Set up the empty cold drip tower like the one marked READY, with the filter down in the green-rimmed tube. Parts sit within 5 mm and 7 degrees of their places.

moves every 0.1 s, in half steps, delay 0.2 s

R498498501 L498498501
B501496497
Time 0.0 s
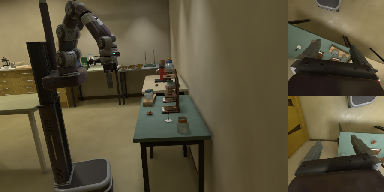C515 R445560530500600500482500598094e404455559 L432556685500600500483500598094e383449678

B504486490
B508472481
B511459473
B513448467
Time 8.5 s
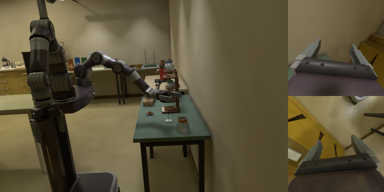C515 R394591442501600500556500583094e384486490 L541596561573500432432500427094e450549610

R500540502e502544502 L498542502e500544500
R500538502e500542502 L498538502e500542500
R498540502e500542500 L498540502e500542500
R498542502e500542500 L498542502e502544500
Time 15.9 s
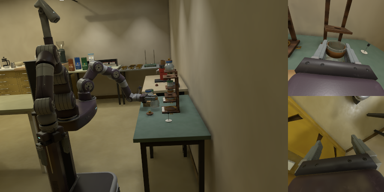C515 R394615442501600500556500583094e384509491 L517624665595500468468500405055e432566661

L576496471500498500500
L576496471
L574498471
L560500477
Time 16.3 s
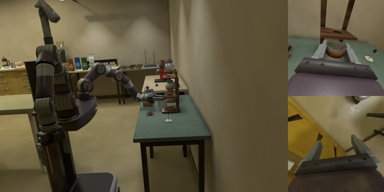C515 R394615442501600500556500583094e384509491 L532624660595500469469500405055e440571656

L542502482
L520506492
L506512496
L500508500
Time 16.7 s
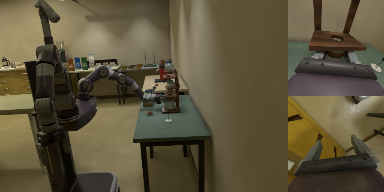C515 R394615442501600500556500583094e384509491 L544624655595500469469500405055e445576653

hold
hold
L498500502500500500517
hold
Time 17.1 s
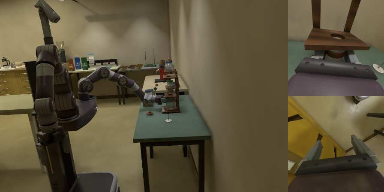C515 R394615442501600500556500583094e384509491 L545626655595500469469500405055e445578653

hold
L498498500
L486496504500500500512
L464496512
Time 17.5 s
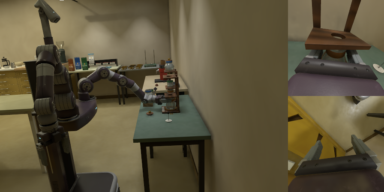C515 R394615442501600500556500583094e384509491 L545626655595500469469500405072e445578653

L442496519
L426496523
L428496517500502502510
L440496501502506504500
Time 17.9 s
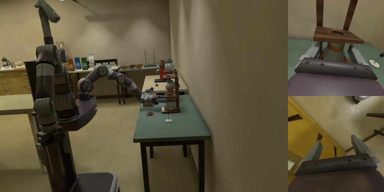C515 R394615442501600500556500583094e384509491 L533626659595500470470500405084e440572656

L452498475504512508500
L459500448506520514500
L467500422510524520500
Re500502500 L473500404512524526500e502438466
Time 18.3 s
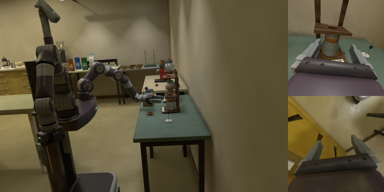C515 R394615442501600500556500583094e384509491 L522626652591509460460500408094e435565656

L481500394514520528500
L491500388516514528500
L501500388516506528500
L509500390516496528500
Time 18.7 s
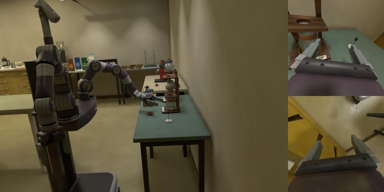C515 R394615442501600500556500583094e384510491 L519626632583528452450500413094e436552646

L515498398516490526500
L521498404514486526500
L521498420510486522500
L515498442506488516500
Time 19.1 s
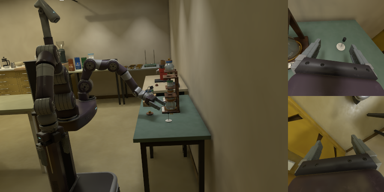C515 R394615442501600500556500583094e384510491 L523627610578550462456501410094e435543629

L508496468504492510500
L502498488
hold
hold
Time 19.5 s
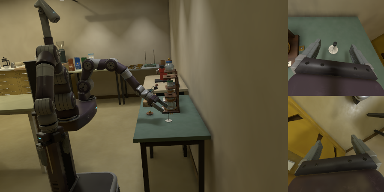C515 R394615442501600500556500583094e384510491 L525627601576557469462500408094e436541622

hold
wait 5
L500498504
hold
hold
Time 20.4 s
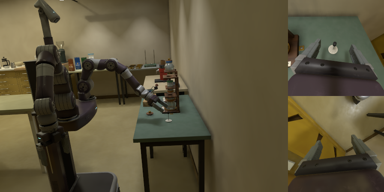C515 R394615442501600500556499583094e384510491 L526627602576557468461500408094e436541622

L498498502
hold
L500500500500500500460
L512514496500500500460
L526526492500500500464
L530530490
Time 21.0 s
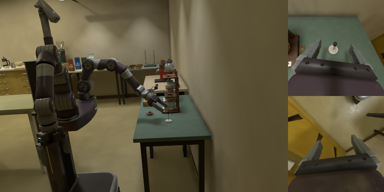C515 R394615442501600500556499583094e384510491 L526627602576557468461500408061e437543622

L526526492
L514514496
hold
hold
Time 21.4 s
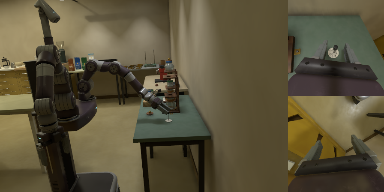C515 R394615442501600500556500583094e384510491 L532634600575558468461500408049e442549620

L498498502500500500468
hold
hold
hold
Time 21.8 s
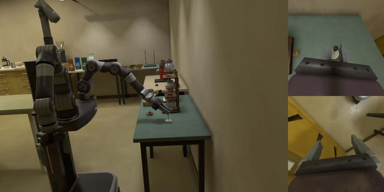C515 R394615442501600500556499583094e384510491 L532634600575558468461500408013e442549620

L498500500500500500495
L498500500500500500504
hold
hold
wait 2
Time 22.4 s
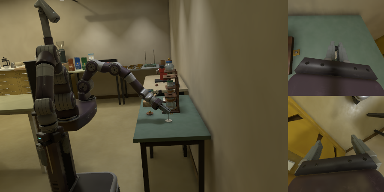C515 R394615442501600500556500583094e384510491 L532634599576557469461501408013e441549620

L498482504
L496466510
L492454530498498500500
L485452554500496498500
L481452580500494498500
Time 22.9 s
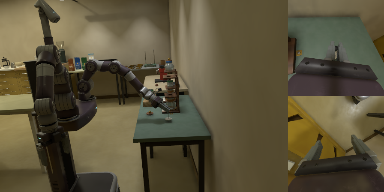C515 R394615442501600500556499583094e384510491 L532628602576558469462500408013e440544622

L477456596500492500500
L475460602500492500500
L473460606500492500500
L473462606500492500500
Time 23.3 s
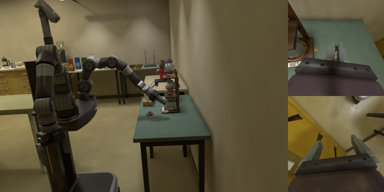C515 R394615442501600500556499583094e384510491 L527619621578557473467500406013e434535631

L473462606500490500500
L473460606500490500500
L475460606500490500500
L475460606500492500500
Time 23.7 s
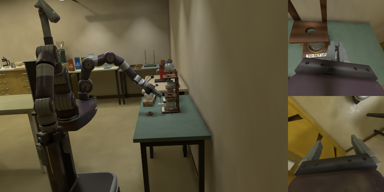C515 R394615442501600500556499583094e384510491 L521611642579557477473500404013e429528640

L473462606502492500500
L473460606502490500500
L475460606500490500500
L475462606500490500500
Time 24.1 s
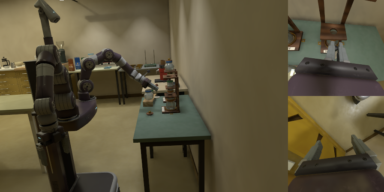C515 R394615442501600500556499583094e384510491 L515603665580557483479500402013e423523648

L473464608500490500500
L473466606500490500500
L473470606502492500500
L473474608502492500500
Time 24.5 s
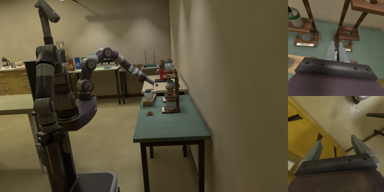C515 R394615442501600500556499583094e384510491 L509595687581557488485500401013e420522657

L473478606500490500500
L473486604500490498500
L475492596500490498500
L481496572
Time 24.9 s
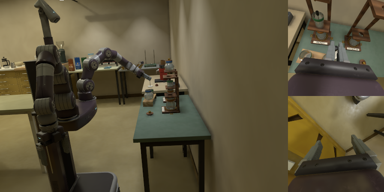C515 R394615442501600500556499583094e384510491 L503591710582557493491500400013e417524667

L489498548502496500500
L494500524502496500500
hold
hold
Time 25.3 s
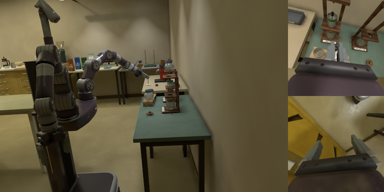C515 R394615442501600500556500583094e384510491 L500591721582557496495500400013e416528673

hold
L500498500
hold
hold
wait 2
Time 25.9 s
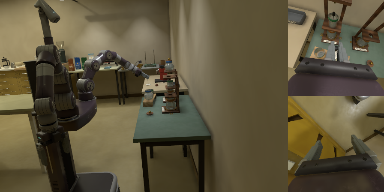C515 R394615442501600500556500583094e384510491 L500591721582557496495500400013e416528673

hold
L498498498
L498498496
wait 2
L500498500
L500500504
L502512520500500494500
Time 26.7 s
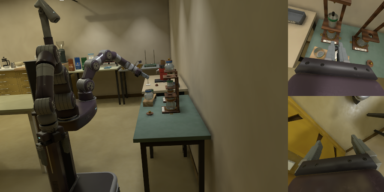C515 R394615442501600500556500583094e384510491 L500591721582557496495500400013e416528672

L504524538500500490500
L505536554498500486500
L507538560498500484500
L507540560500500482500
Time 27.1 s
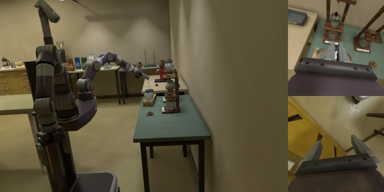C515 R394615442501600500556499583094e384510491 L501596728585552495495500400013e418535679

L505536554500498484500
L502530538500498488500
L500522518
L496518504
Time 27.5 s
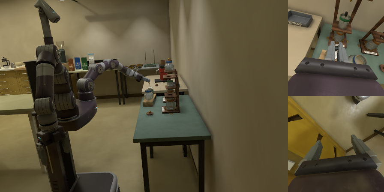C515 R394615442501600500556500583094e384510491 L503604739590543495495500400013e419550687

L492512500
L496512500500500504500
L504516500500500510500
L510526498502500516500
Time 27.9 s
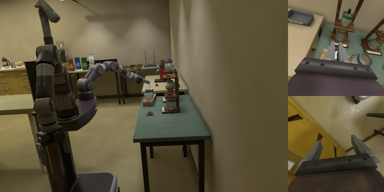C515 R394615442501600500556500583094e384510491 L502608740590543495495500400013e419553688

L514536498502500520500
L512540498502500518500
L508538500502498514500
L502530500
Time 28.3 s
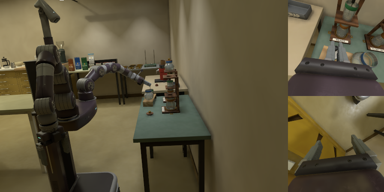C515 R394615442501600500556500583094e384510491 L504615740584555495495500400013e422557688

L500520498
L498510498
hold
hold
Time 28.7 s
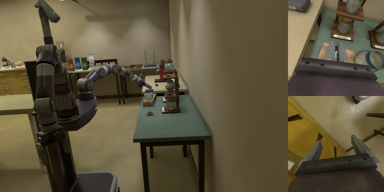C515 R394615442501600500556500583094e384510491 L505621740582557496495500400013e423560688

L498496500500500500515
hold
hold
hold
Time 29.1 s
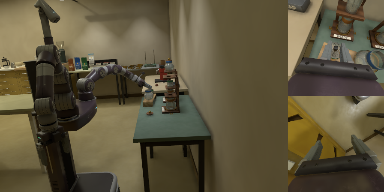C515 R394615442501600500556500583094e384510491 L505620740582557496495500400028e423559688

L498496498500500500512
L486486500
L474476502
L470476502500502496500
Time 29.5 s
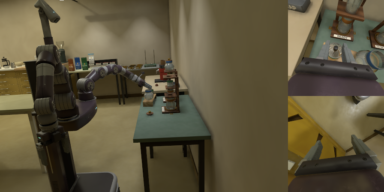C515 R394615442501600500556500583094e384510491 L503619740582557496495500400040e423558688

L470486500498502492540
L470502502498500486540
L474514502498500480525
L476524504498500476500
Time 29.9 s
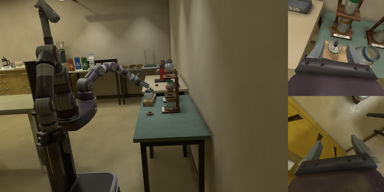C515 R394615442501600500556500583094e384510491 L498617740585552495495500400080e418555689

L480526502498500474500
L484522502500500480500
L490514500500500486500
L494508500
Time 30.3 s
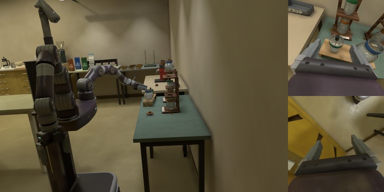C515 R394615442501600500556500583094e384510491 L493622740593537495495500400094e415562691

hold
hold
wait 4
L516508496
L534516492500500500486
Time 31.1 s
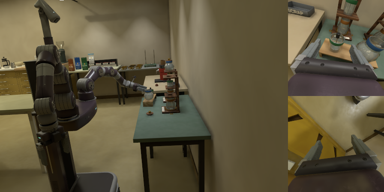C515 R394615442501600500556500583094e384510491 L493623741594534495495500400094e414564692

L546520493
L548516493
L542510494500500498500
L534504496
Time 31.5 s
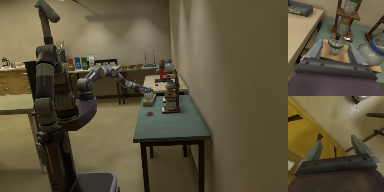C515 R394615442501600500556500583094e384510491 L501627739594535495495500400080e419570691

L518500498
L506498498
hold
L498498500500500500469
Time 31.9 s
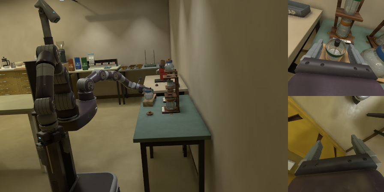C515 R394615442501600500556500583094e384510491 L507628739594534495495500400080e422574691

hold
hold
hold
hold
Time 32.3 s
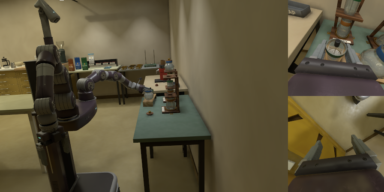C515 R394615442501600500556500583094e384510491 L507628739594534495495500400057e422574691

hold
L500480498
L500460498
L502440496
L508436490
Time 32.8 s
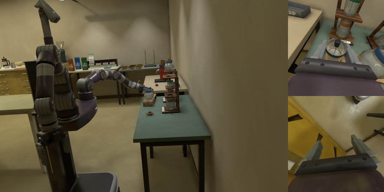C515 R394615442501600500556500583094e384510491 L507624739594534495495500400057e421570690

L526436478
L544442462
L553450441
L551456425
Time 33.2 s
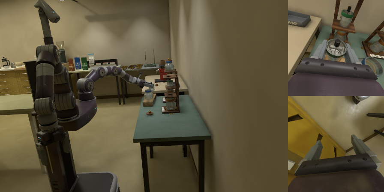C515 R394615442501600500556500583094e384510491 L512612735594534495495500400057e424560687

L543462412
L537468406
L533472402
L529476400
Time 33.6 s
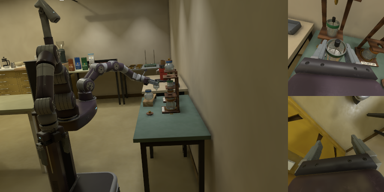C515 R394615442501600500556500583094e384510491 L523604717594534496495500400057e429548676

L525478398
L523480400
Re500502500 L521482404e509464448
L519484414
